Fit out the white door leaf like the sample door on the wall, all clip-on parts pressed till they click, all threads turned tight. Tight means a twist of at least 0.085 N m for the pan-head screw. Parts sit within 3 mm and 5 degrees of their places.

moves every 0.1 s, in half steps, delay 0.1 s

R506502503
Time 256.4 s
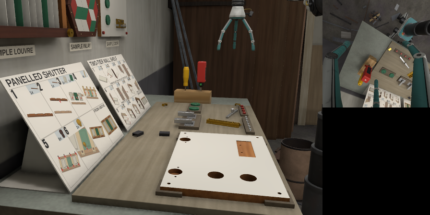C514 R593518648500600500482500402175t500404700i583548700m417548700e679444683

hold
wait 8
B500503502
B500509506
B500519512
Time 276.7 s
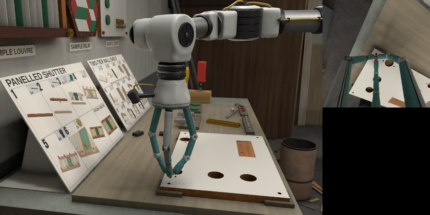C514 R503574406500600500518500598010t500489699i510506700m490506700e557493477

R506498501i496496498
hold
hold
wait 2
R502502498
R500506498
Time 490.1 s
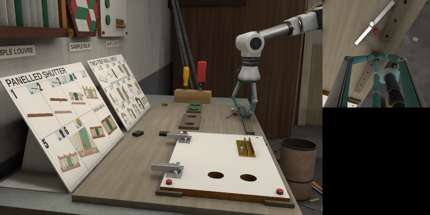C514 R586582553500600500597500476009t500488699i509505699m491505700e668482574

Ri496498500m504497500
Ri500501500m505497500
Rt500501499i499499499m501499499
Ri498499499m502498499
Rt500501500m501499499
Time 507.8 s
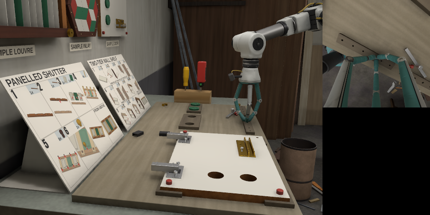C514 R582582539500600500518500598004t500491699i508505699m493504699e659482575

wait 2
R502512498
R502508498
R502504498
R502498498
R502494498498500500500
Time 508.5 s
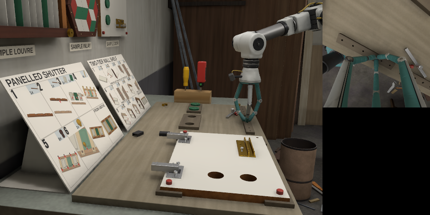C514 R582582539500600500518500598004t500491699i508505699m493504699e659482575

R504488503490502503500
R503484506479504505500
R506482515465506507500e563508495
R509484519454506510500e572518492
R509488523444508513500e576532488
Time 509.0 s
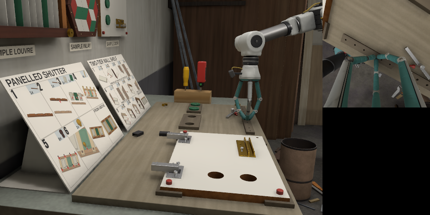C514 R583580540498599486520514597005t500491699i508504699m493504700e665482575

R509492525440508514500i498499499e566546489
R508496527439510516500e556560487
R507498525439508518500t500501500
R511506524439508518500m502499499
R509506521439506518500
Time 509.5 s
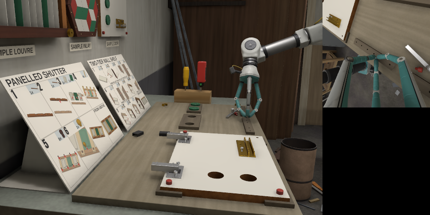C514 R584578543486583446522556580004t500491699i508504699m492504700e679491572

R509508519441506518500i499500500
R508510515447506517500
R506512513453504516500
R505512511460502513500e475572493
R503510506468502510500e475558494
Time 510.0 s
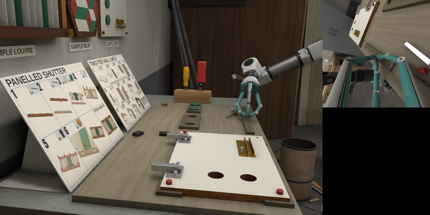C514 R585578545474552418515586550004t500491699i508505699m493504699e681507570

R502506502477500507500m501500500
R502502500487500504500i498499500
R500500498
Ri499499499m501499499
hold
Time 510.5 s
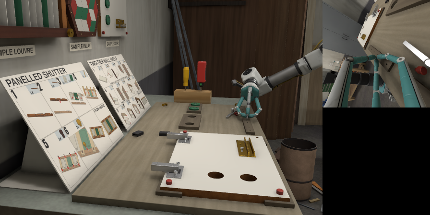C514 R585579546472539412511592537004t500492699i508505700m493504699e679515569

hold
R501500496
R503502496
R503504494
R503504496
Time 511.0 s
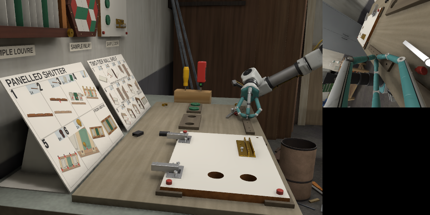C514 R585579546472539412512592537004t500492699i508505699m493504699e679515569

R501504496
R500504498
hold
R498502498
hold
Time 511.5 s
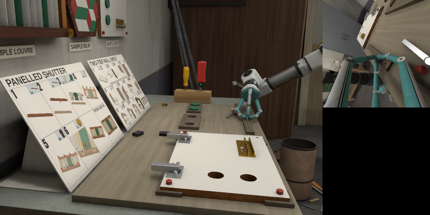C514 R585581546472539412512592537004t500491699i508505699m493504699e678515569

hold
Rm500499500
Rm501500500
hold
R501498496
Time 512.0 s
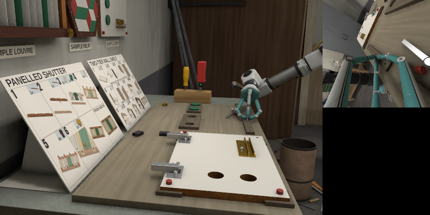C514 R585581546472539412512592537004t500491700i508504699m493504699e678515569

hold
hold
R500496498
R500494498
hold
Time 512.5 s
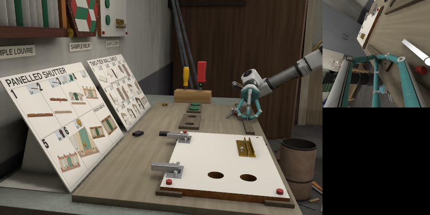C514 R585581546472539412512592537004t500491700i508504699m493504699e678515569

R499494496i499499500
R497496495
hold
hold
hold
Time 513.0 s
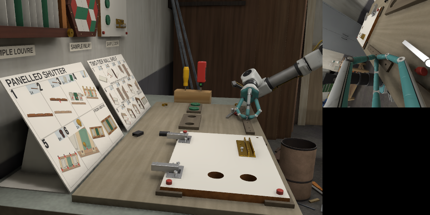C514 R585580545472539412512592537004t500491699i508505699m493504699e678515569

hold
R501500496
hold
R500502498
R500502498
R500502498
R501502496
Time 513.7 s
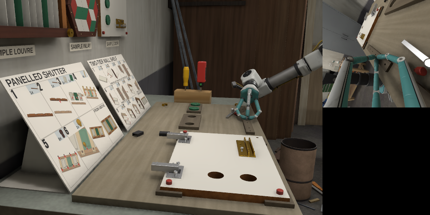C514 R585581545472539412512592537004t500491699i508505699m493504699e678515569

hold
hold
Ri499500500
hold
hold
hold
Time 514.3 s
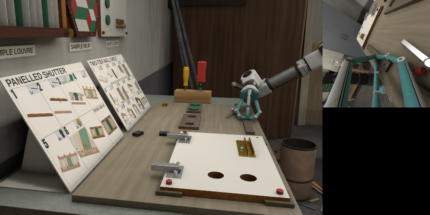C514 R584581545472539412512592537004t500491699i508504699m493504699e678516569

Rt500499500i500500499
Ri501501500m499501500
Rt500498500i502501500m498501500
Rt500498500i503502500m497502500
Rt500497500i504502500m497502500
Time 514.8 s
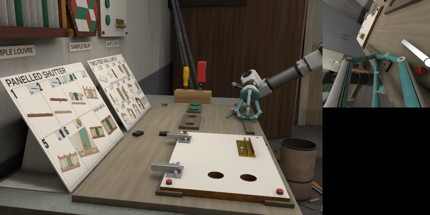C514 R585581545472539412512592537005t500490700i508504699m493505699e678516569

Rt500497500i504503501m497502500
Ri504503501m497502500
Ri503503501
Ri503504501m498502501
R500496498
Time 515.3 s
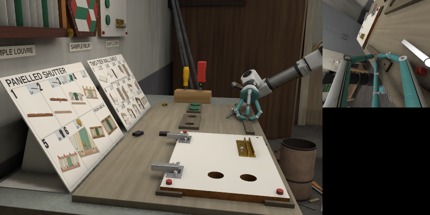C514 R585581545472539412512592537014t500486700i513505699m489506699e678516569

hold
R501496496
Ri500503501
R501494496m500501500
R500490498m501500500
R500476498i499502500
